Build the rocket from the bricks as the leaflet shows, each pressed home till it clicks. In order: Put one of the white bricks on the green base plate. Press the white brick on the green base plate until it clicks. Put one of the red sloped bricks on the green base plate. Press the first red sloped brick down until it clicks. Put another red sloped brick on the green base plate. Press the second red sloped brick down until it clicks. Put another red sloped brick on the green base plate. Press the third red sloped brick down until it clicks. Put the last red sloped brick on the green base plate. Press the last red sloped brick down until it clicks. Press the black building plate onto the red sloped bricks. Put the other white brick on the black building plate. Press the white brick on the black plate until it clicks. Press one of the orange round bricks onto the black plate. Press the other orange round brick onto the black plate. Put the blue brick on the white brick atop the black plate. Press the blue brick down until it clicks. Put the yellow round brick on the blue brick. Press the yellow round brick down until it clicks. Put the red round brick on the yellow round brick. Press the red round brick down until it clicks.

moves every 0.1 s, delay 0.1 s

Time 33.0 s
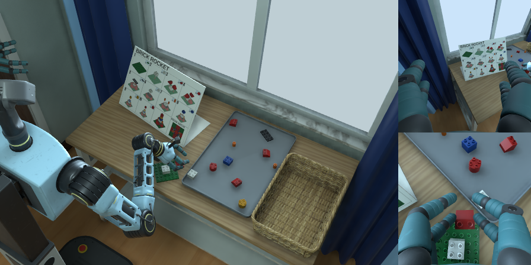C550 R480843505563575518526501404021t519481631i519519631m481522631r481479631e445824422 L331748554580527553554506416112t519566631i519434631m481434631r481566631e276807512

R491505501m500485495r500515495
hold
Rm500484495r500516495
Rm500483495
hold
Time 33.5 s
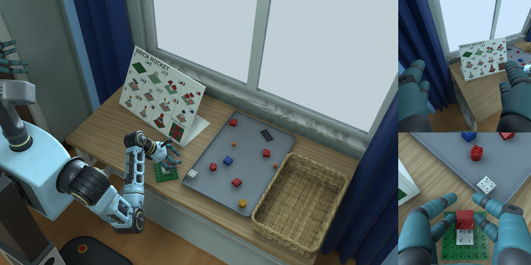C550 R474845507564576514522500402021t519481631i519519631m481521631r481479631e437826426 L331748554580527553554506416112t519566631i519434631m481434631r481566631e276807512

R501501500m500482495r500517494
R503504500e493502501
R503509500r500518494e486504500
R501514499m500481494e481505499
R499515498r500519494e482504498
R499512498m500481493e485503498
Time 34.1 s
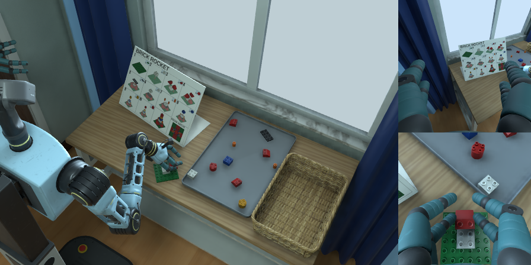C550 R475848507564576514522500402021t519481631i519519631m481521632r481479631e434827426 L331748554580527553554506416112t519566631i519434631m481434631r481566631e276807512

R499509498m500480493
R499506499r500520493
R499505499
R499504499m500480492r500521492
R500503498m500479492
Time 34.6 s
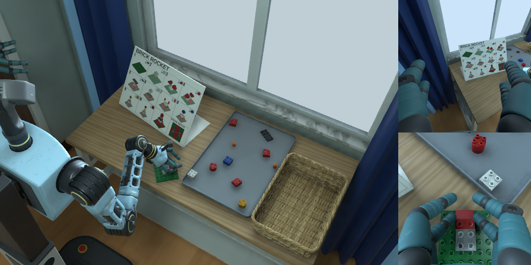C550 R474852507564576514522500402021t519481631i519519631m481521632r481479632e430828425 L331748554580527553554506416112t519566631i519434631m481434631r481566631e276807512

hold
Rm500479492r500522492
hold
Rm500478491r500523491
hold
R500500499
R500499499r500524490
R500498498
R500499498501501500500m500477490
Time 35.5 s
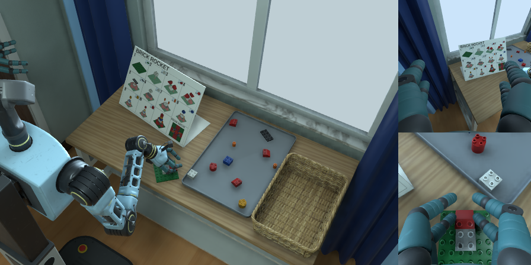C550 R474852507564576514522500402021t519481631i519519631m481521632r481479632e429828425 L331748554580527553554506416112t519566631i519434631m481434631r481566631e276807512

R500501498r500525490
R500503498m500476490
hold
Rr500526489
hold
Rm500475489
Rr500527488
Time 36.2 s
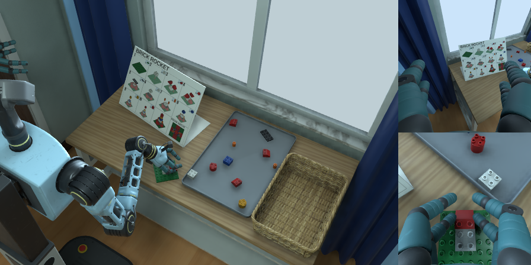C550 R474852507564575514521501402021t519481631i519519631m481521631r481479632e429828425 L331748554580527553554506416112t519566631i519434631m481434631r481566631e276807512

Rt500490500i500510500m500497498r500506498
Rm500510500r500490500
hold
Rm500510500r500490500
Rm500505500r500495500
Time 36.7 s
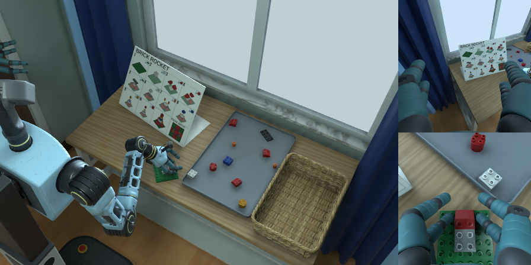C550 R474853507564576514521500402040t519472631i519528631m481528631r481472632e429828425 L331748554580527553554506416112t519566631i519434631m481434631r481566631e276807512

Rm500501500r500500499
R500500499m500498500r500502500
hold
Rm500498500r500502500
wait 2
R496488498t500512500i500489500m500488500r500512500
R493478497r500512500e487502506
R493479497t500512500i500488500m500488500r500512500e485502506
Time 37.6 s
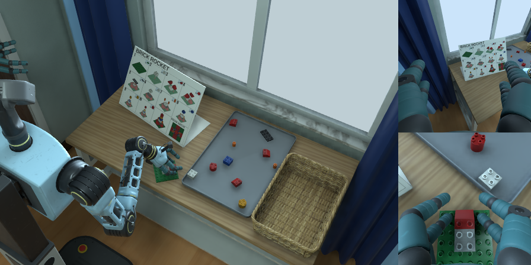C550 R474853507564575514521500402041t519472631i519528631m481529631r481472631e429828425 L331748554580527553554506416112t519566631i519434631m481434631r481566631e276807512

Rt500510500i500488500m500489500r500511500
Rt500506498i500491497m500490497r500510497
Rt500504500i500497500m500495500r500505500
Rt500505498i500493497m500492497r500508497
R500500499t500512495i500483492m500482491r500518491
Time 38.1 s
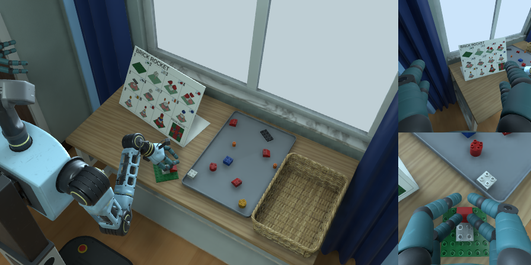C550 R472847506564576514521501402007t519489630i519511630m481511630r481490630e425829426 L331748554580527553554506416112t519566631i519434631m481434631r481566631e276807512

Rt500501500i500498500m500497499r500503499
R500501499t500505498i500492497m500490496r500510496
Rt500496502i500505503m500503502r500497502
Rt500501500i500498500m500496499r500504499
R500503499t500497502i500504503m500504502r500495502
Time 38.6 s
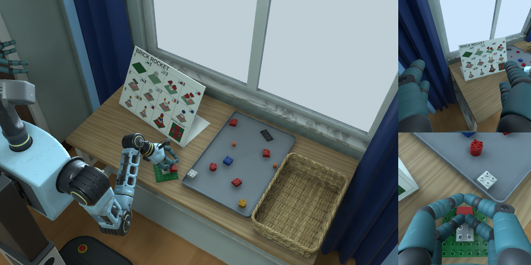C550 R472847506564575514521500402000t519493629i519506628m481507629r481494629e425829426 L331748554580527553554506416112t519566631i519434631m481434631r481566631e276807512

R500505499r500497501
R501507499
R502508499
R503509499i500501500r500498501
R503510499m500502501
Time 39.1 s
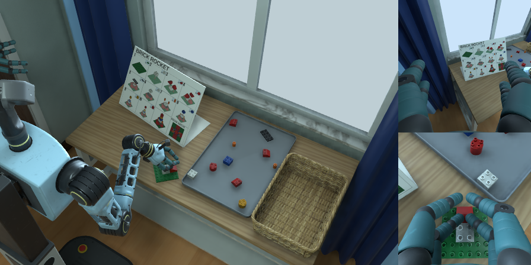C550 R472849506564575514521501402003t519490631i519510631m481509630r481492630e425829426 L331748554580527553554506416112t519566631i519434631m481434631r481566631e276807512

R503508499r500497501
hold
R502503499m500503502r500497502
R501498499m500504502r500497502
R501497499r500497502
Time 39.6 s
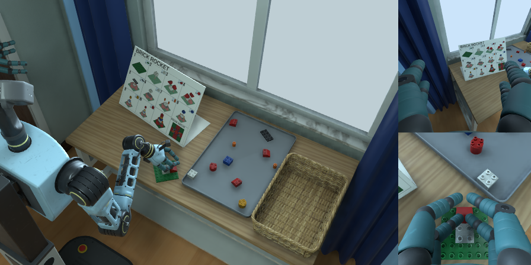C550 R472849506564575514521501402004t519490631i519510631m481508630r481491630e425829426 L331748554580527553554506416112t519566631i519434631m481434631r481566631e276807512

Rm500504502
Rm500501500r500499500
Rm500499499r500501499
hold
hold
